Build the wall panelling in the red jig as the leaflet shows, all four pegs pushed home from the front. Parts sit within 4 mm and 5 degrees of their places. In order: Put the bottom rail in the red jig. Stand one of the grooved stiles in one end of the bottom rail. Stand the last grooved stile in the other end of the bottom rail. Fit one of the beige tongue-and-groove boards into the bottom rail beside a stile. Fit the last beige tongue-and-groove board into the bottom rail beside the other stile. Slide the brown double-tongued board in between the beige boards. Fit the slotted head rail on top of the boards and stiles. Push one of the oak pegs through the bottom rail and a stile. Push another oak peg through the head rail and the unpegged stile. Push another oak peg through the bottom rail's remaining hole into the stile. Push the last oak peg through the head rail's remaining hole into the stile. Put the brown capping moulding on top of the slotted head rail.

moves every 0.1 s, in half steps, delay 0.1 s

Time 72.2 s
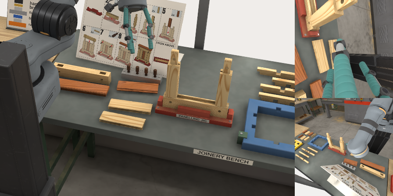C540 R494719585517571432545433441076e464629594

R484538489493450515500
R484538487493448515500
R482538486491448514500
R482538488491450514500
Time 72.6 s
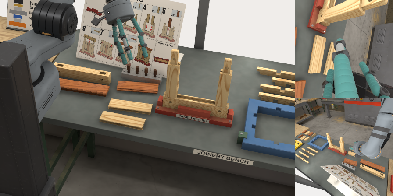C540 R491728582535570438571437469076e456627596

R484538489489450512500
R484538489489450512500
R484540489487450512500
R486540487487450512500
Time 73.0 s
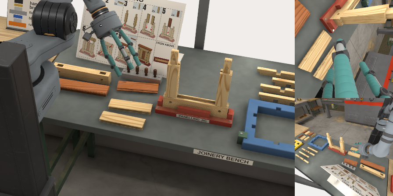C540 R487736579551569448582443504076e448628599

R486540489486450509500
R486540489486450509500
R486542489486450509500
R488542489484450507500e452544496
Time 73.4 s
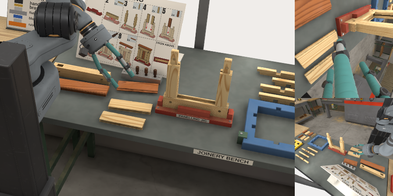C540 R484747576565568465575452546076e436637602

R492540490485450505500
R495538493485454505500
R499530496487466503500
R502520498491478502500
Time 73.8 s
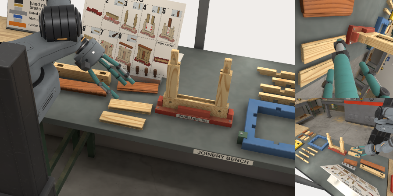C540 R483755574572567481556461574076e427648601

R502510498496488501500
R500504498
hold
hold
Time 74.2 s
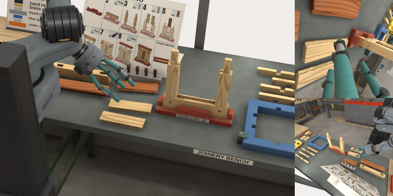C540 R483756574573567483551463577076e426649600

R504520499500498502500
R507540495500496502500
R509544496498496500500
R507540497498496500500
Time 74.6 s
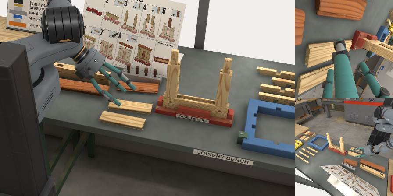C540 R484762573573567484550464578076e427654600

R506536499
R506530499
R504516499
hold
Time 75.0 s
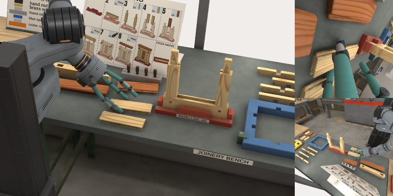C540 R485769573573566485549464579076e428662601

R500504498
R500504498500498502490
R500504498500498502490
R500504498498500502490
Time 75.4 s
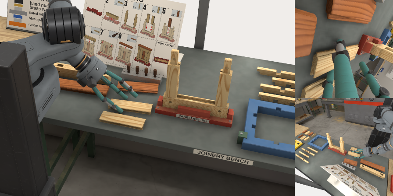C540 R485769573573567486549463579073e428662600

R502502498498500500490
R503502496498500500494
hold
hold
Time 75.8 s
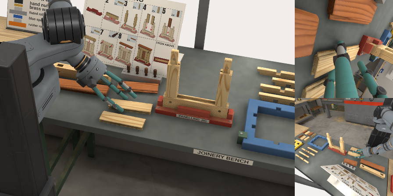C540 R485769573573567487548463579066e428662600

hold
R502496498498502500497
R502476500
R500454500
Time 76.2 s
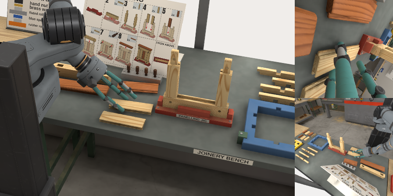C540 R485768573573567485549464579061e428662600

R500444500
R500446498
R500468498
R500490500
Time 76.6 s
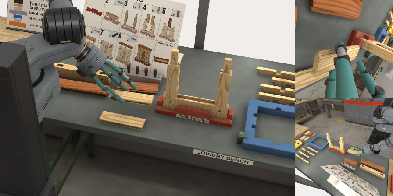C540 R485757573572567485549464579061e429650599

hold
hold
R500496500509508498500
R500492500517518497500
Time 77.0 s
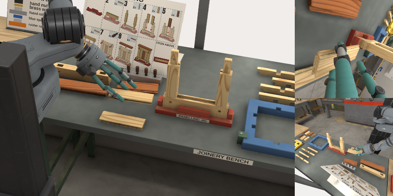C540 R485756573573567485550463579061e429650599

R502490502524528495500
R502490502530536494500
R502490502532540492500
R502492502532540492500
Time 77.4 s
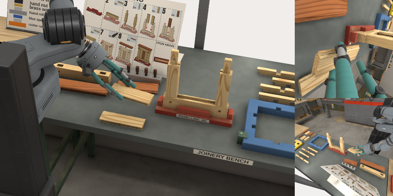C540 R485754573572567482564448556061e430647597

R502492502532540492500
R502494502532540492500
R504494503533540490500
R504494503533540490500
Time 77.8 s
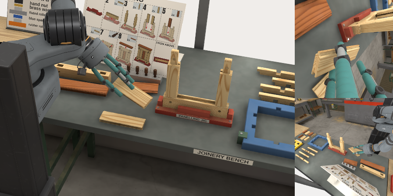C540 R486753574569568477572434520061e434643596

R502496502531538490500
R502496502531540490500
R503496505531540488500
R504496503531540488500
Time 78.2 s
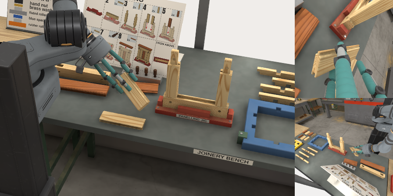C540 R486752575567569472567428481061e437642594

R502498502531540488500
R502498502531540488500
R504498503529540486500
R503498505529540486500
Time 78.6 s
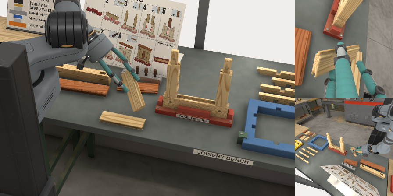C540 R487751575564570469548431446061e440641592

R501498504529540486500
R502498502529540486500
R504498503529540486500
R504498503528540485500
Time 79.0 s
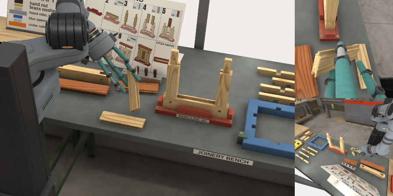C540 R487751576561571464516445418061e443641590

R502500502528542485500
R501500504528542483500
R503500505528540483500
R504500503526540483500
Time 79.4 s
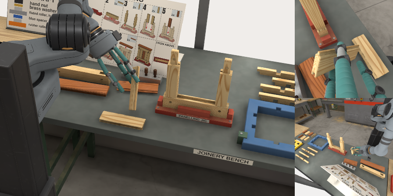C540 R488751577558571461486461409061e445641589

R502502502526540483500
R502502502526542481500
R502502502526542481500
R501502504526540483500
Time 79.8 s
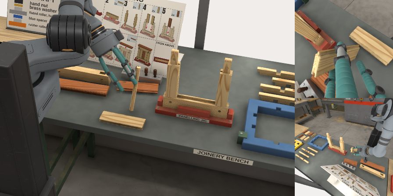C540 R488751577555572457453484413061e448642588

R502504502526540483500
R503504505524542480500
R503506505524542480500
R503510505524540480500
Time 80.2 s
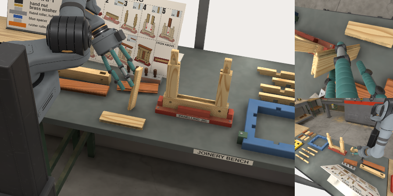C540 R489751578551572453425511435062e451644587

R502512502524538480500
R502512502522536482505
R503514505517528487500
R503514505514518493500e508512489
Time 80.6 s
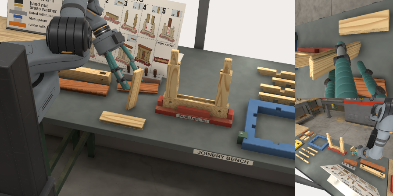C540 R488753578548572450413530460062e452647587

R503512505509508498500e506510483
Re505502487
R505508505
R503508505502498500506
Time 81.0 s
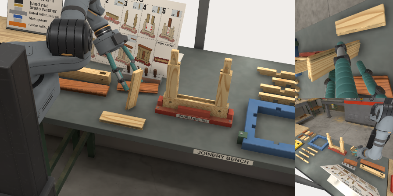C540 R489753578547573450412533465061e453648585

hold
hold
R504506503504496503500
hold
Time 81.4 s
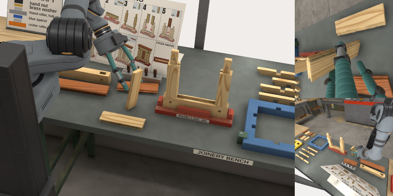C540 R488754578548572450412533465061e453649586

hold
R500502500505498495500e493510472
R493498496509500487500
R486496489511500484500
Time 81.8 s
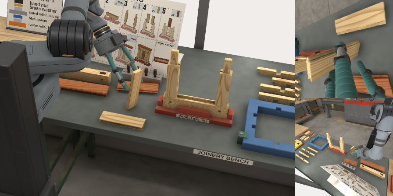C540 R488754578550572452413537466061e452649583

R486494487511498484500
R488496489509500487500
R491498496506500491500e479530453
R496500499503500495500e488524471
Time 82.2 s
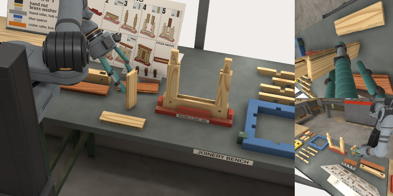C540 R485753576557570458418549469061e446655570

hold
hold
hold
hold
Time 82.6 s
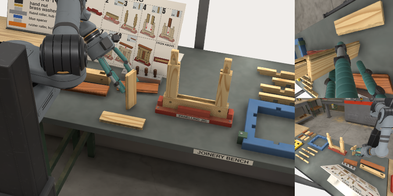C540 R485753576558570459419550470061e445658566

R498508500496500501500
R498512500493500503500
R500510502
R502504502498500502524
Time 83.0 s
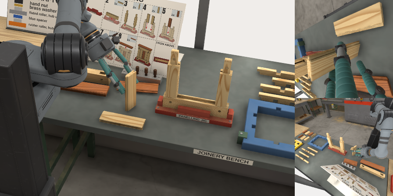C540 R485754576558569456418548468061e445660568

hold
hold
hold
hold
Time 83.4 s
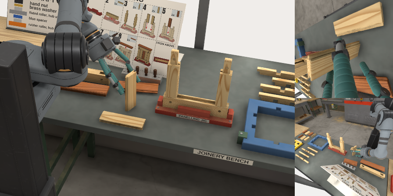C540 R485755576557569456418548468082e445660568

hold
R500498498502498502500
R503486496505488513500
R507474495509478524500
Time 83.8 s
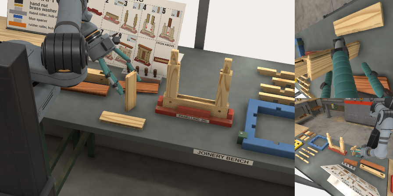C540 R485754576556572459417545466085e446657565

R508468491510474531500e522410441
R508470491510474533500e530406451
R509474498512472533500e535414456
R513476498510474533500e544418462
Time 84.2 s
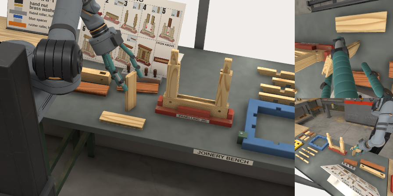C540 R487748574546585474417530453085e450642557

R513474498509474535500e552424466
R512474500509474535500e553436468
R514476501510474533500e556442475
R514478501510474533470e561448480
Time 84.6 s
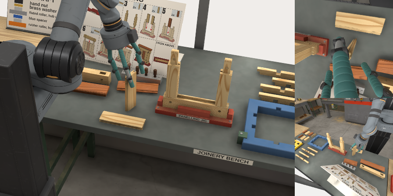C540 R489742574526596488423514438085e460626548

R512482502510474533500
R509486504510474531460
R507494506507480524460
R505500505505488515460
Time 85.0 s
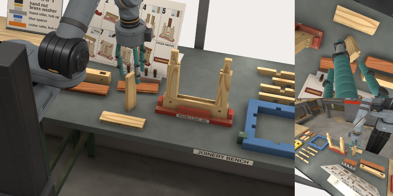C540 R492739574505600498434502425068e472618544

R501502504503494507460
R500500502502498500460
R498500500500500500460
R498500498500500500463
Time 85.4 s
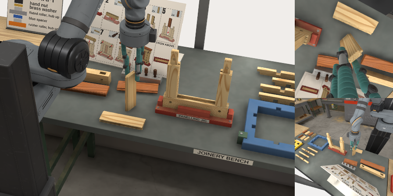C540 R492739575500600500437500422032e475618543

hold
hold
hold
hold
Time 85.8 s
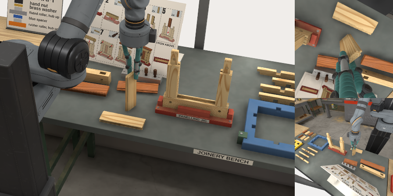C540 R492739575500600500437500422017e475618543

hold
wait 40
R500498500
R500488500
R500476500
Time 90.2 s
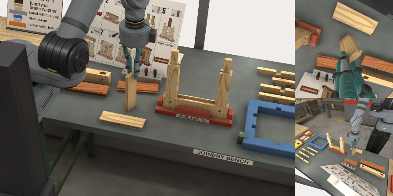C540 R492739575500600500437500422016e475618543

R500472500
R500474500
R500484500
hold
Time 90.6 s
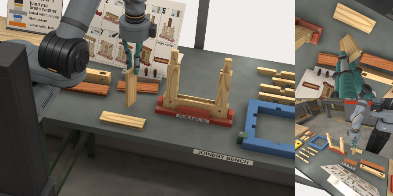C540 R492733575500600501437500422016e474614540

hold
hold
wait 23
R501482484500506500500
R505462466498514500500
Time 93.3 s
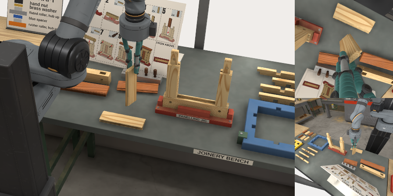C540 R492731574500600500436500424016e473613539

R517448448498526500500
R535442438500536502500
R556446438500544502500
R571456441498548502500
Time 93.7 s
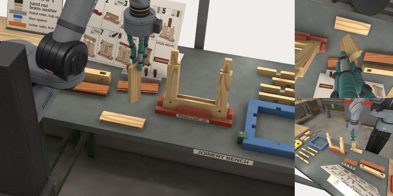C540 R497721563500600501421500439016e473607529

R581466451498550500500
R588474461498552500500
R593482472498552498500
R595490485498552498500
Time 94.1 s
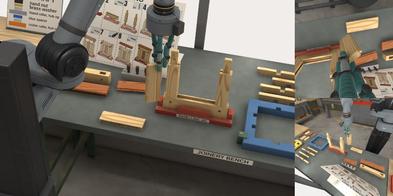C540 R516713553499600500404499473016e479606521

R595502505498552498500
R593512525498550498500
R580520547498540498500
R561526560498530498500
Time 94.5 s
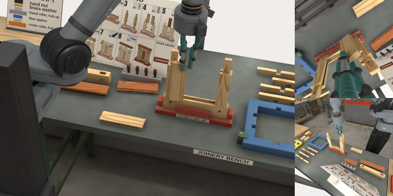C540 R538715557498600499401499514016e494616528

R538524555499520496500
R520516541501510496500
R508508522
hold
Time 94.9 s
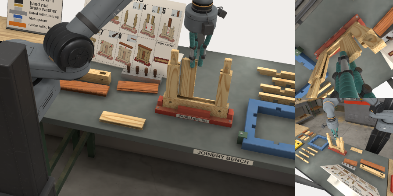C540 R543719566500600498403500524016e499622535

R500500502
R500500502500500500500
hold
hold
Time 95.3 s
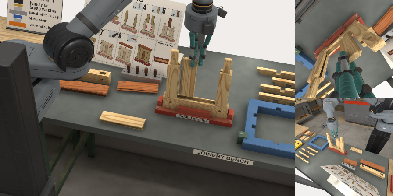C540 R543719566500600499403500524016e499622536

hold
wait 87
R498500500
R496504499
R496510499
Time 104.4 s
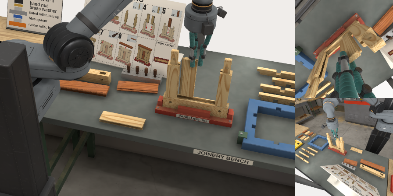C540 R543719566500600499403500524016e499622536

R498512500
R498510500
R500510500
R500510500
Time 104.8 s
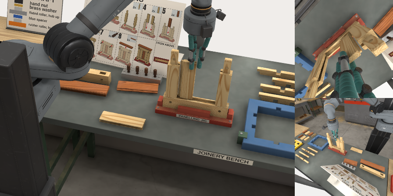C540 R543721566500600498403500524016e499622536

R500510500
R500512500
R500512500
R500508500
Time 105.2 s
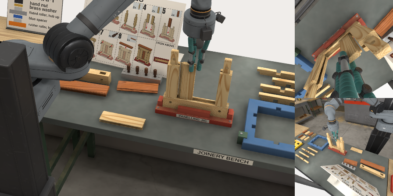C540 R543724566500600499403500524016e500624536

R500500500
hold
hold
hold
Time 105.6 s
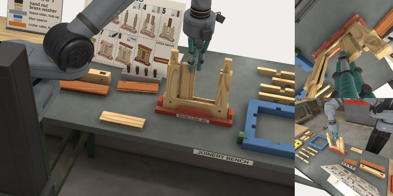C540 R543724566500600499403500524016e500624536

hold
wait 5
R498496500502500502500
R494496501503500505500
R491496502
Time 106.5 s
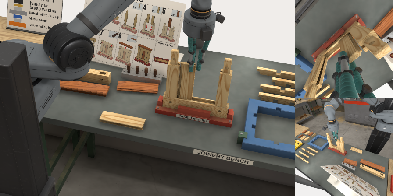C540 R542723566498600500403498524016e500623536

R489498504
R491502504
R493508503498498500500
R496508501
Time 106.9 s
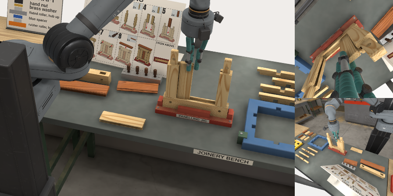C540 R540724567498600500403499524016e499623536

R498506500500500500500
hold
hold
hold
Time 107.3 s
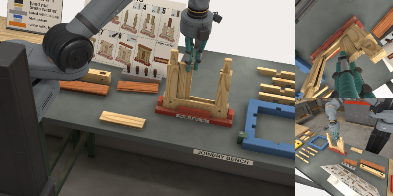C540 R540724567499600499403499524016e499623536

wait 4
R502500500500500500500
hold
hold
hold
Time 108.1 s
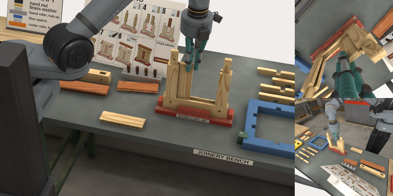C540 R540724567499600499403499524016e499623536

R500500500500500500514
hold
hold
hold
